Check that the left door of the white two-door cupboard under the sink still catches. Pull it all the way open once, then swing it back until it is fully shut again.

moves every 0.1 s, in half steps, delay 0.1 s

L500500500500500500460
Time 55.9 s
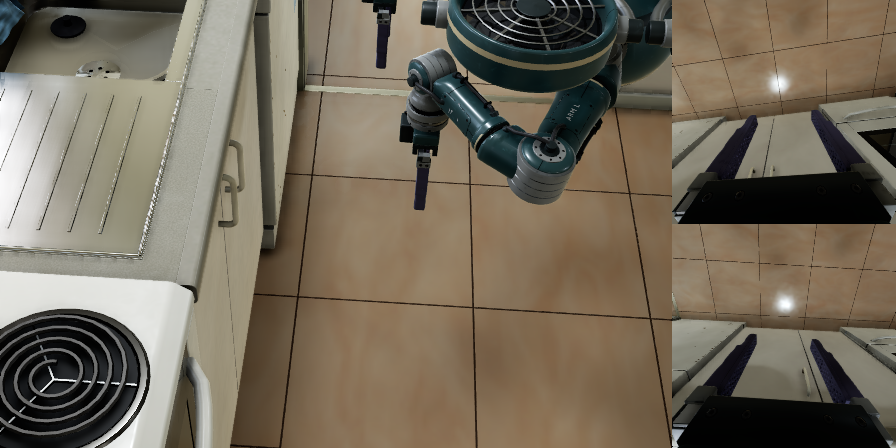C547 R530801640500600500488500401080e558755686 L544813566500600500489500401080e579762524

L493504502500500503500
L481510508501500506500
L461520518500500513500
L440530529503500520500
L422538536504500528500
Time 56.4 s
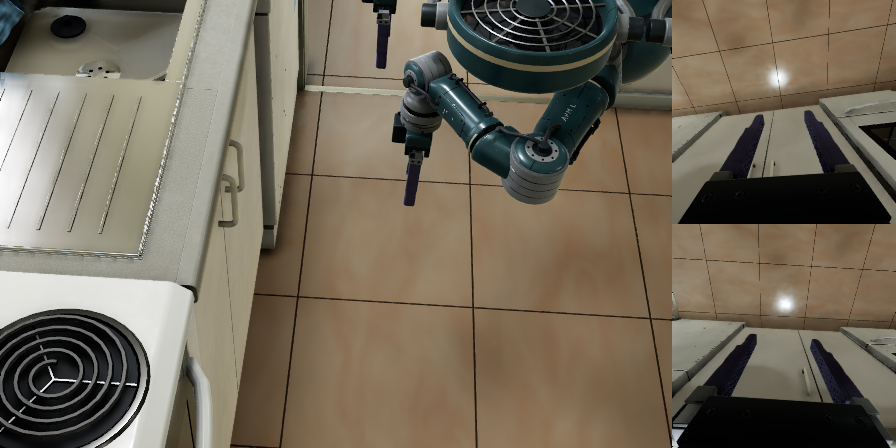C547 R530801640500600500488500401080e558755686 L536817569492600501489500401051e576764526

L408544541504500534500
L401544543505500536500
L401544543505500536500
L401542540505500539500
L402540538505502539500
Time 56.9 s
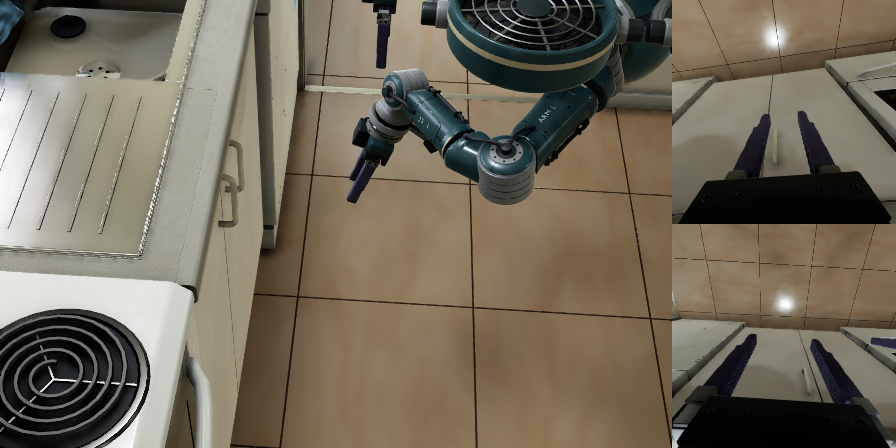C547 R530801640500600500488500401080e558755686 L511829580462592504489500401040e567772533

L406536537504502541500
L410534535504500541500e482534529
L414530530507500540500e484532531
L415528528507500540500
L419526526505500539500
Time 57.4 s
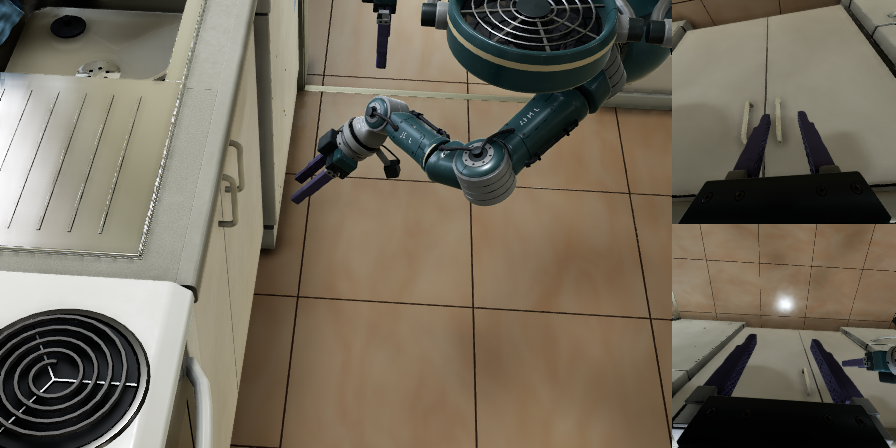C547 R530801640500600500488500401080e558755686 L488838588433574508488500401040e562781542

L422522526505500539500
L425520523505500536500
L425520518503500532500
L428524518503500522500
L432524516501500511460
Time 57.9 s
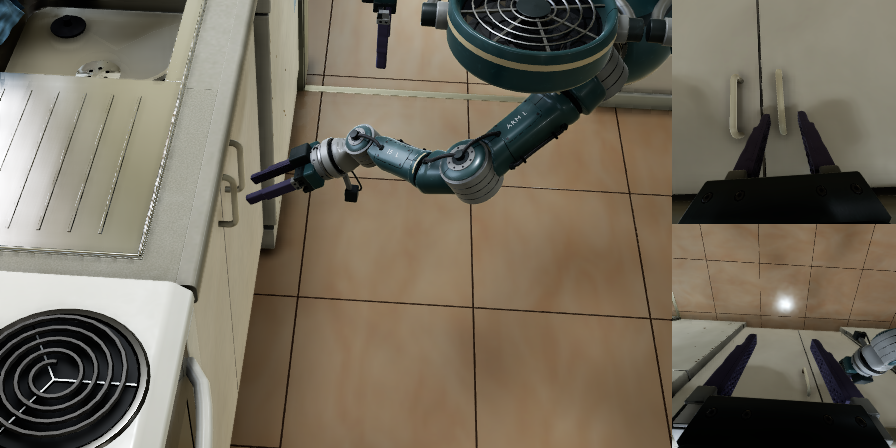C547 R530801640500600500488500401080e558755686 L468844595415551511488500401040e560793556

L444518510
L458512506
L476506502
hold
hold
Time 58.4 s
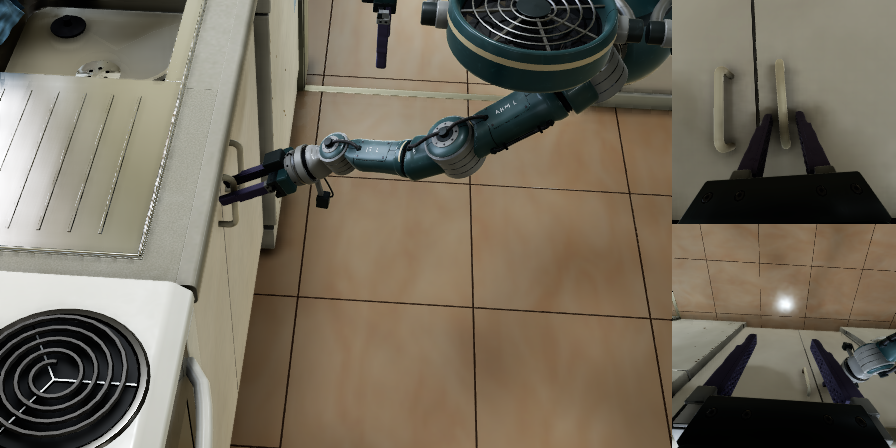C547 R530801640500600500488500401080e558755686 L459847596414550511488500401025e556793569

hold
hold
hold
hold
hold
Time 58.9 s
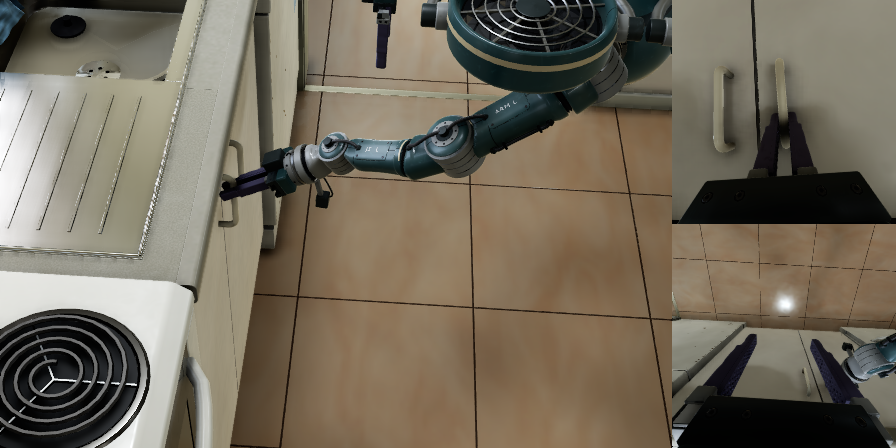C547 R530801640500600500488500401080e558755686 L459847596414550511488500401012e556793569

hold
L500500497
hold
hold
L508502496500502500500
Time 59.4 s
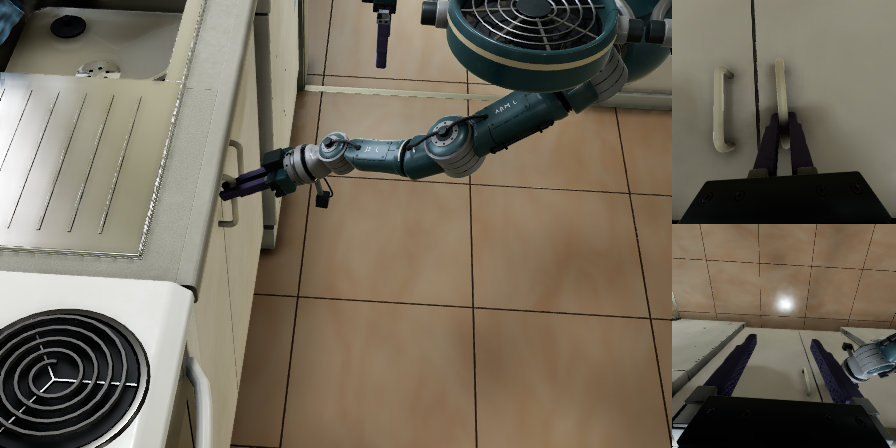C547 R530801640500600500488500401080e558755686 L459847596414550511488500401012e556793569

L522502494500506500500
L545502491500512500500
L567500486500516500500e531500413
L581500479500520500500e543494404
L589500473500522500500e553490407
